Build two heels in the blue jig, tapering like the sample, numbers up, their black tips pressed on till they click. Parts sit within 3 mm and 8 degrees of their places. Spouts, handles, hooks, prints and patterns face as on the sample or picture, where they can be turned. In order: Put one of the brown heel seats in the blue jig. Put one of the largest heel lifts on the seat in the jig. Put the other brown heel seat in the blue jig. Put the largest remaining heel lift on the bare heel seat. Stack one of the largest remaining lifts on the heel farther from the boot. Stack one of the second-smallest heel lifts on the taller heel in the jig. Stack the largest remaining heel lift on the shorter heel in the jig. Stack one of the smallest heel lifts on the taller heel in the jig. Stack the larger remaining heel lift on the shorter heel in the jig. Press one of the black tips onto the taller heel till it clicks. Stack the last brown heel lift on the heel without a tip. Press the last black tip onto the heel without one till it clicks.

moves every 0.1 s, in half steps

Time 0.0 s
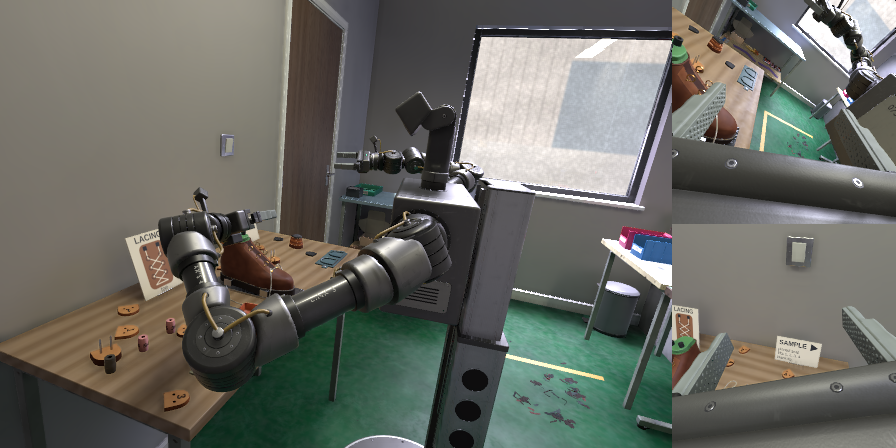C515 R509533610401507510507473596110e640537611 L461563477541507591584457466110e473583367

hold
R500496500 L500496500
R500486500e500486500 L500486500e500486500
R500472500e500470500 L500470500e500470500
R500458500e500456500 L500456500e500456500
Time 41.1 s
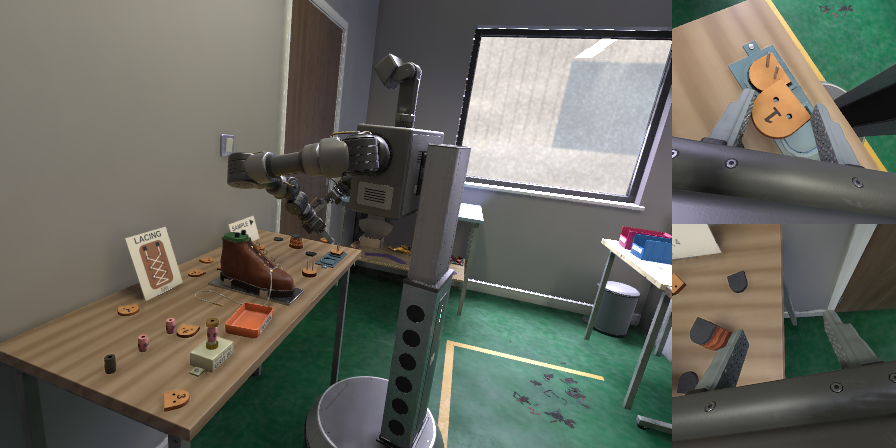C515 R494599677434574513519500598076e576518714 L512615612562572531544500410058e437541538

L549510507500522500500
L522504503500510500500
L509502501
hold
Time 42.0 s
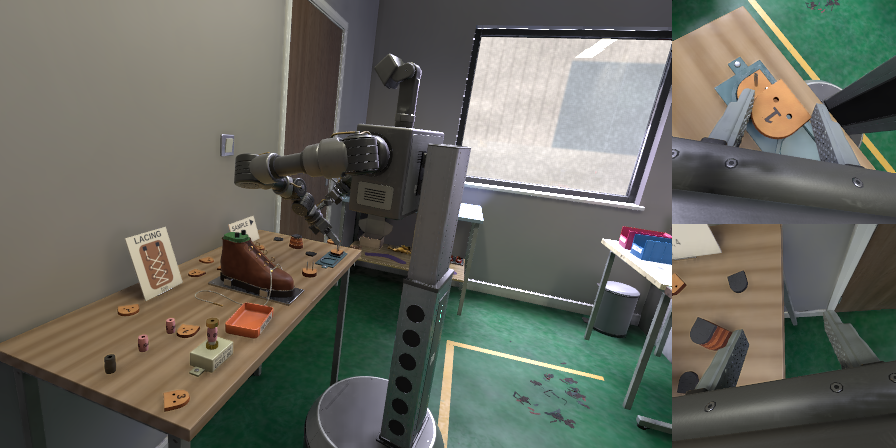C515 R494599677434574513519500598076e577518714 L517616614564572526538500407058e441543548

L524502543
L521506539e521502539
L516512530e519504533
L507514515
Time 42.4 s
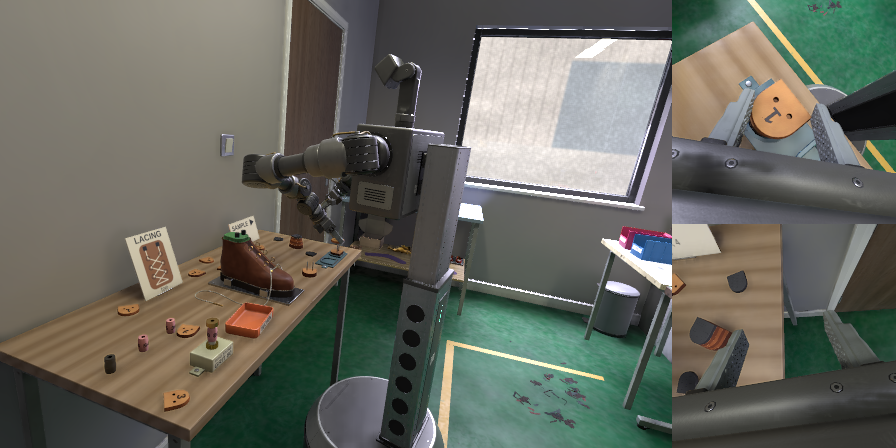C515 R494599677434574513519500598076e577518714 L521618622564572526538500407058e446543555

L504516505
L500514500
L500514500
L498516499
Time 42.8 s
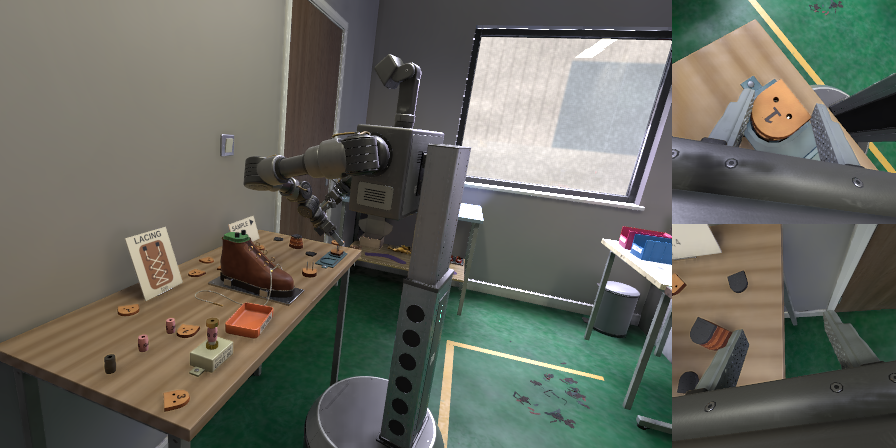C515 R494599677434574513519500598076e576518714 L522621623564572526538500407058e447545556

L501520498500502500507
L501526498
L500532500
L500532500
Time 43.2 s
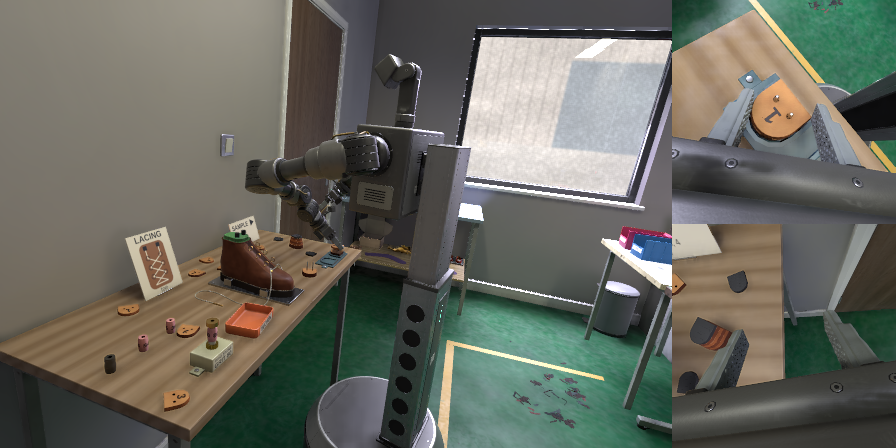C515 R494599677434574513519500598076e576518714 L522626623564572526537500407059e448548556

L500524500
L500512500
hold
hold
L500500500500500500515
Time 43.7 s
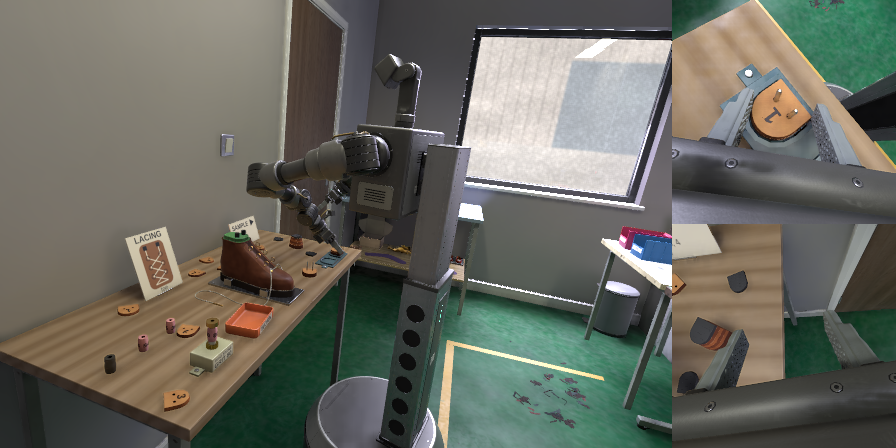C515 R494599677434574513519500598076e577518714 L522629623564572526537500407059e449550556

hold
hold
hold
R499500497500498500496 L498496499
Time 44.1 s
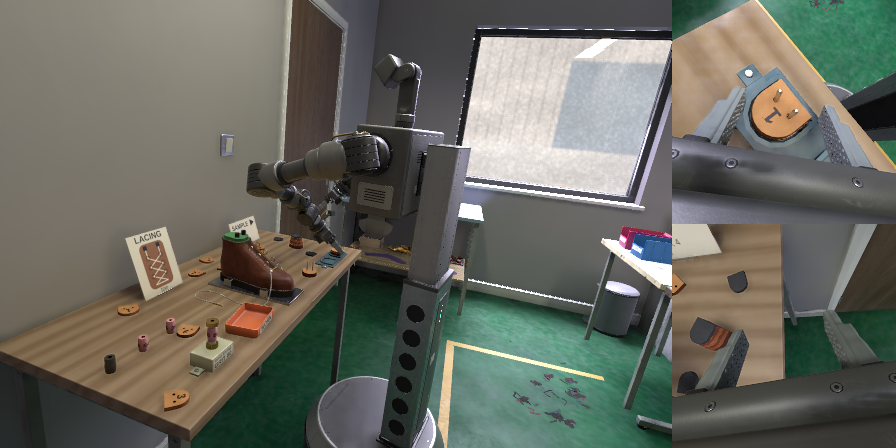C515 R494599677434574512519500598076e577518714 L522629623564572526537500407074e449550556

R495500487499494497500 L495480497500498500500
R489500470499486497500 L487462494500494500500
R480500447499476494500e459486493 L463450484500486500500
R476504430500468490500e440486488 L433448470500476500500
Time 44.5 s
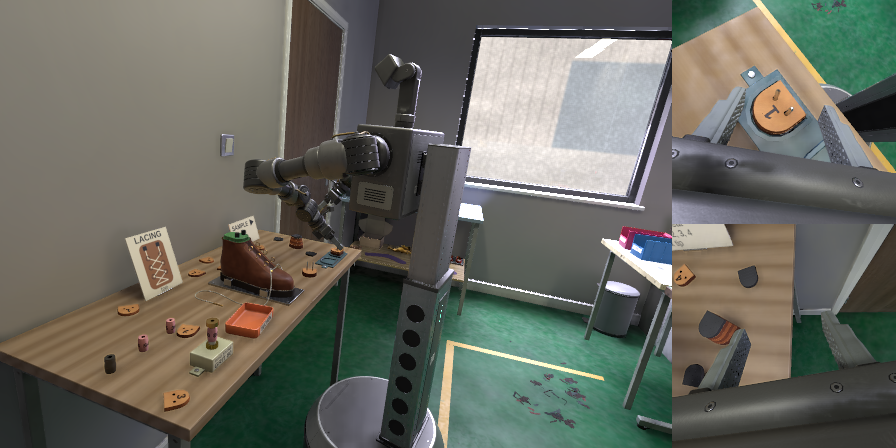C515 R492599671435576506510500600072e573518714 L519623622563572528541500409074e445547553

R471504419501462488500e427482483 L409450459501468498500
R470506413501460488500 L396456450501464498497
R472504415501460488500 L392458449500462500500
R476506415502460487500 L392460449500460500500
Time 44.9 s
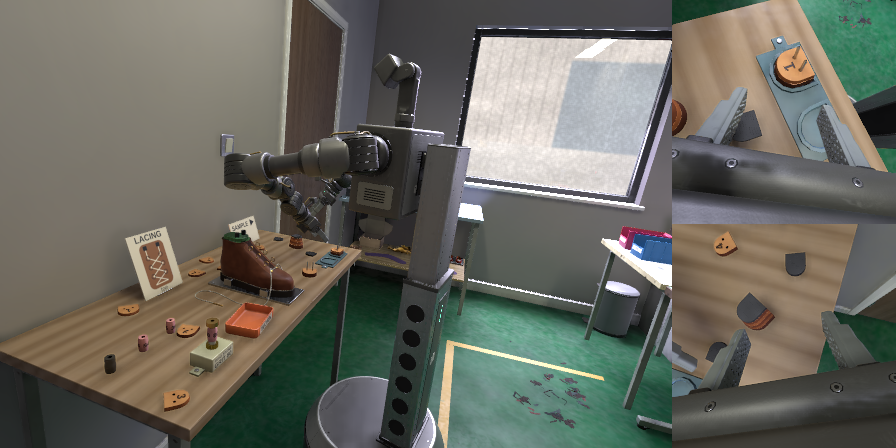C515 R487600657441580493487500599072e558515710 L502615614556572541558500419071e435541531

R479506418504460488500 L394460449500460500500
R481506419504460488500 L396460447500460500500
R485508416504460488500 L393460443500460500500e489462386
R487510418505460489500 L395460441500460500500
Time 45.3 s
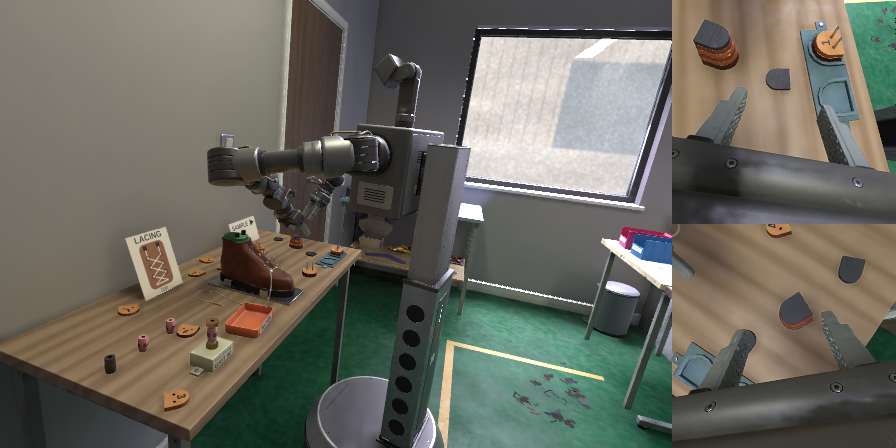C515 R483602639453586478457500590072e543513702 L478606603541572556581500441071e431535507

R491512418507460490500e426492449 L399462439498460499500
R494512418507460490500e427488444 L398462436498460499500
R498514418507460490500e427490440 L399462432500458500500
R500514420507460490500 L400460430502460501500
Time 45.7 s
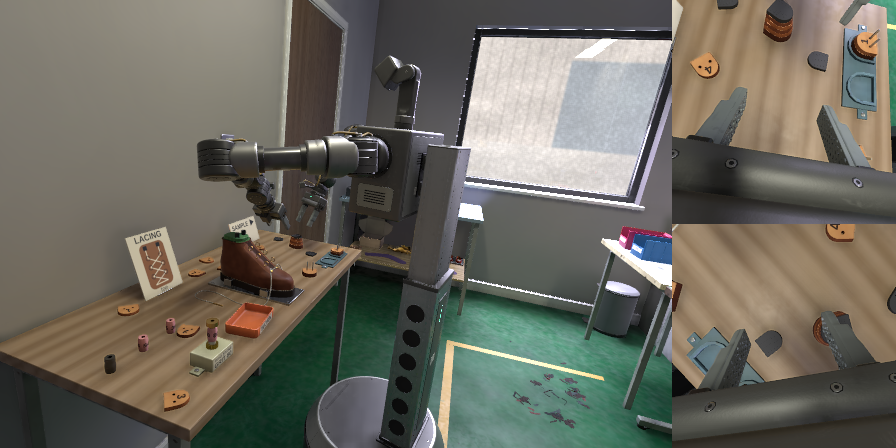C515 R481604623466590471435500576072e529511692 L458598590525572565594500465071e433529486

R505518419508460491500 L400464426500458500500
R509518421507460493500 L404464424500458500500
R511518420509460494500 L407464421500458500500
R513520421509460494500 L410466416500458500500e542476415
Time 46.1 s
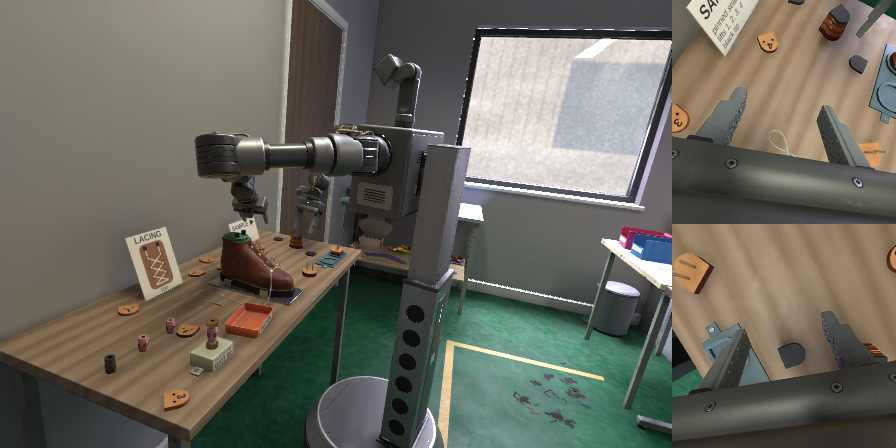C515 R482607609478592469418500558072e517512679 L441592577507572569599500489071e440524467

R517520419511460495500 L412470412500458500500e544478423
R518522422511460495500 L415474409499458502500e546482427
R521524420512460496500 L418478404499456502500e548488431
R523526421512460496500 L420482401500456500500
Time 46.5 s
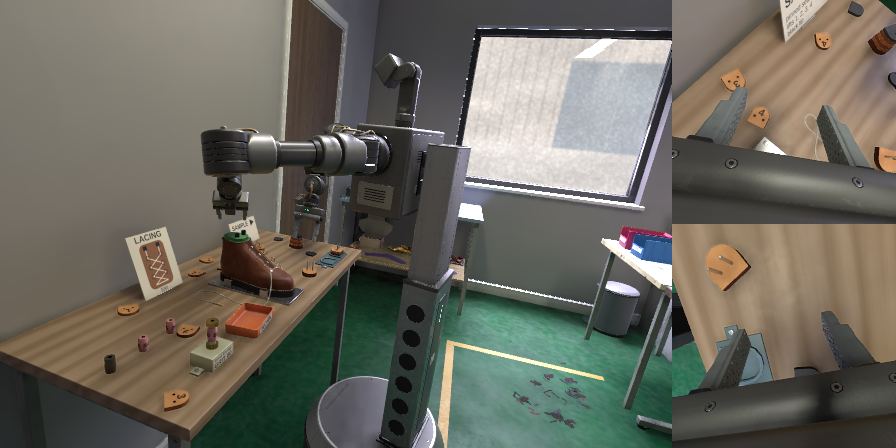C515 R486612591491595472405500530072e506513662 L422585557485572568598500522071e449520452

R525526422512460496500 L424490399500458500500
R526526423511460498500 L427500395500458500500
R525524425510462500500e473524409 L433520397500458500500
R525524432510464500500e480542420 L439540399500460500500
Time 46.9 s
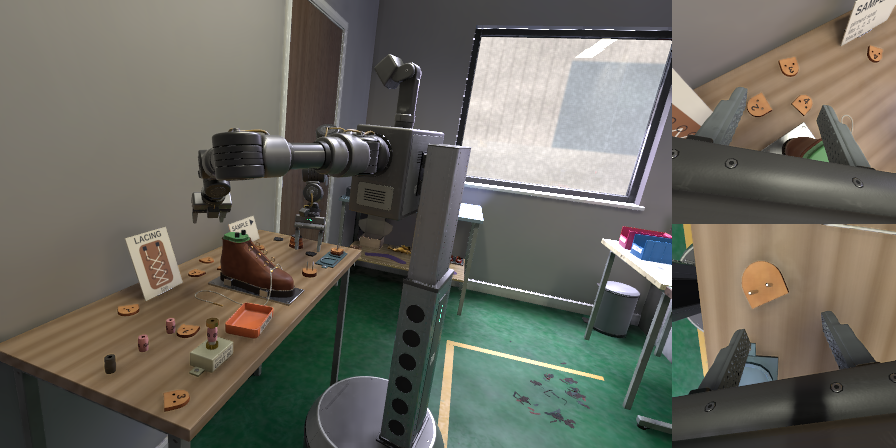C515 R491618576499598478400500504072e499516643 L408585537466572561587499549071e459520441

R522518444507472500500e488550440 L442556401497462501500
R513514463507480500500e494544459 L446564402497464501500
R505506482e498526479 L448566403499464502500
L450568400500464500500
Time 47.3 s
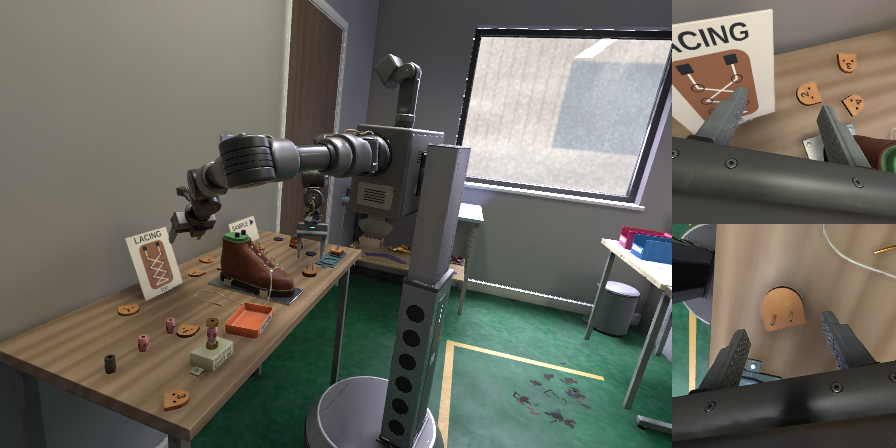C515 R494621568502599483401500488072e498524634 L397597517452572550572500569071e464523436

L453566399500464500500
L454566398500464500500
L456566399499464502500
L458566400499464502500
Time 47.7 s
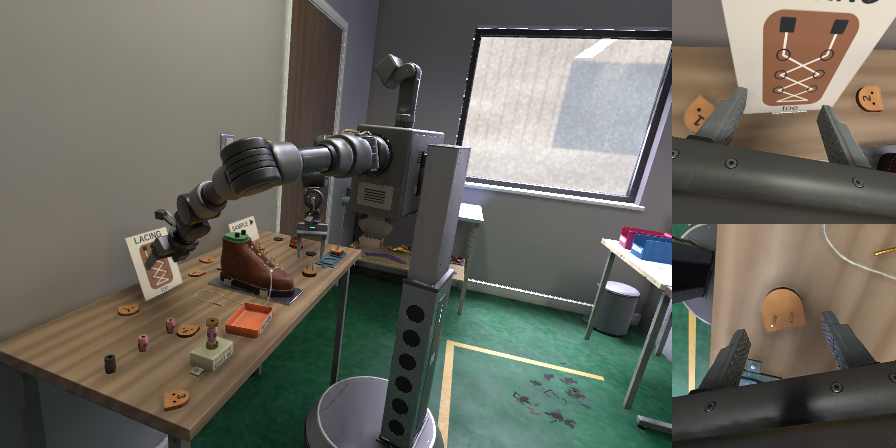C515 R494620568502599483401500488072e498524634 L387610497442572538554500584071e466525435

L459566401499464502500
L463562406500468500500
L471548426500474500500
L481532450500482500500
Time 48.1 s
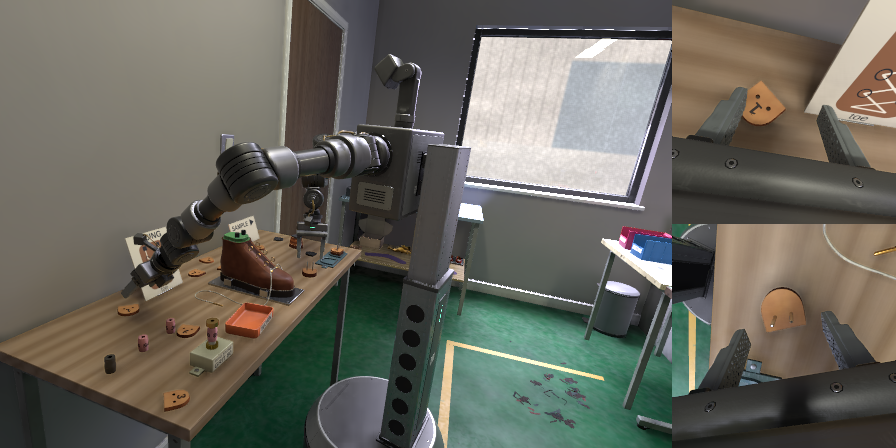C515 R494621568502599483401500488072e498524634 L380622479435572524535500594071e463528437

L493516475
hold
hold
hold
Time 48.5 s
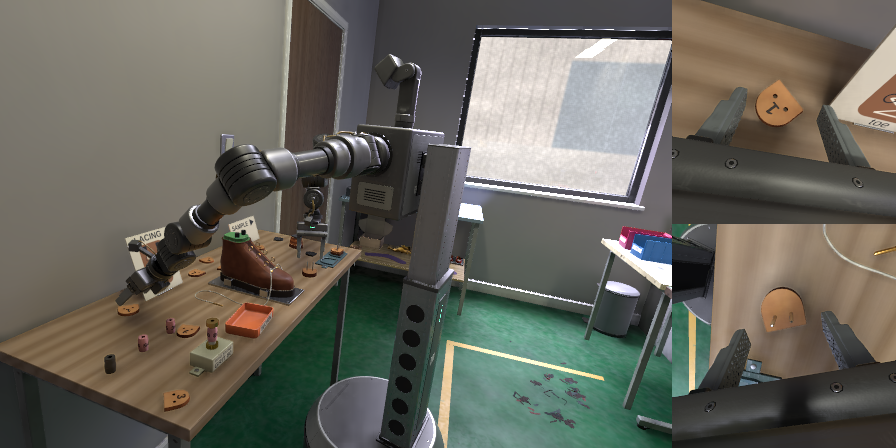C515 R494621568502599483401500488072e498524634 L379625476434572522531500595071e463529438

hold
hold
R503514499e502522504
R504528498e505548506 Le495494504
R504542498e507556505
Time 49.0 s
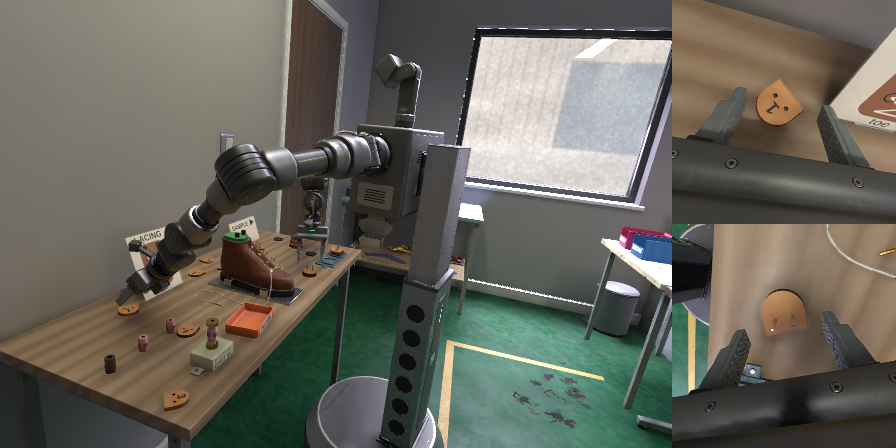C515 R494624567502599483401500488072e498528634 L379625476434572522531500595071e463529438

R502546497e509558501
R501542498e509552501 L500500500
R503534499e509544504
R502522501
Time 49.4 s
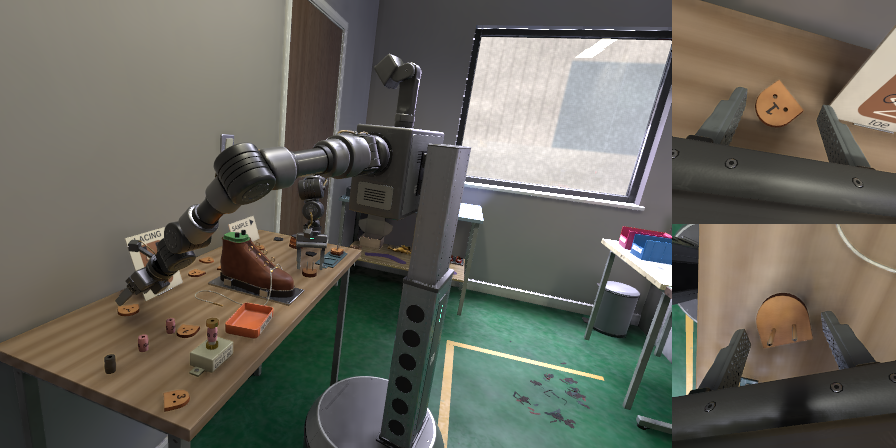C515 R494632567502599483401500488072e500538634 L379625476434572522531500595071e462529438

R500516500
R500508500
hold
hold
R500500500500500500478
